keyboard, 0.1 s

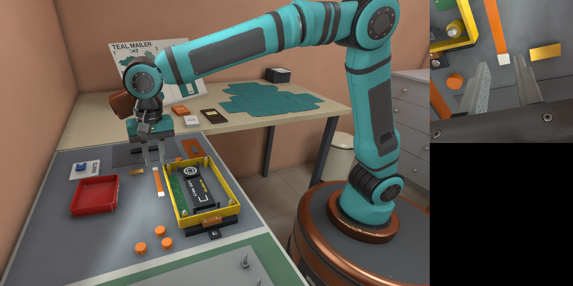R -157 362 541, 1 100 0, -94 1 -34, 28. Base. Camera 395, 1 49 87, 100 -2 0

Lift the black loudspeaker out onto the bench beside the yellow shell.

> d14 r18 s6 z28
